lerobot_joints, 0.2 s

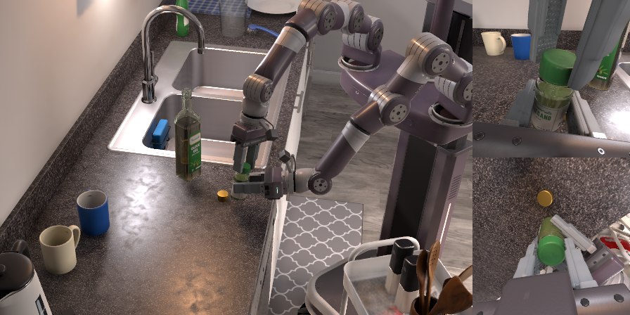R joints -16 54 6 63 -1 44 96, 618 -34 132, 20 5 -98, -96 -17 -21, 38. L joints -12 51 79 14 148 53 8, 634 -35 77, 78 -61 -10, -62 -76 -17, 43. Torso joints 822. Camera 1500 1155 1189, -48 -67 -57, -82 57 2
{"right_j1.pos": -15.7, "right_j2.pos": 54.1, "right_j3.pos": 6.4, "right_j4.pos": 62.8, "right_j5.pos": -0.6, "right_j6.pos": 44.4, "right_j7.pos": 96.3, "right_grip.pos": 40, "left_j1.pos": -12.4, "left_j2.pos": 50.8, "left_j3.pos": 79.4, "left_j4.pos": 14.4, "left_j5.pos": 147.6, "left_j6.pos": 53.1, "left_j7.pos": 8.0, "left_grip.pos": 46, "t1.pos": 821.6}

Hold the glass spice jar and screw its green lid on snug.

{"right_j1.pos": -15.7, "right_j2.pos": 53.9, "right_j3.pos": 6.5, "right_j4.pos": 63.0, "right_j5.pos": -0.1, "right_j6.pos": 44.3, "right_j7.pos": 96.4, "right_grip.pos": 66, "left_j1.pos": -12.8, "left_j2.pos": 50.7, "left_j3.pos": 79.6, "left_j4.pos": 14.4, "left_j5.pos": 148.6, "left_j6.pos": 52.7, "left_j7.pos": 7.5, "left_grip.pos": 36, "t1.pos": 821.7}
